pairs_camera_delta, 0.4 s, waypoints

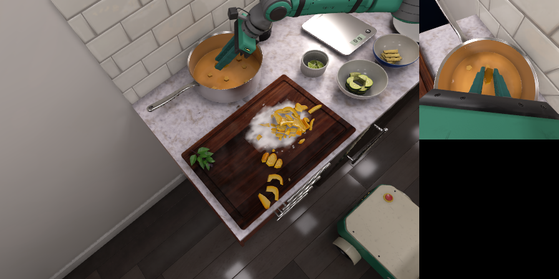R 35 -270 914, -52 35 78, 3 -90 43, 25. Camera 784, -15 -43 -89

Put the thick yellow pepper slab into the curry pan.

position x=+5 y=+9 z=+33 rotation rx=+0.0 ry=+0.6 rz=-0.3 grip=-2
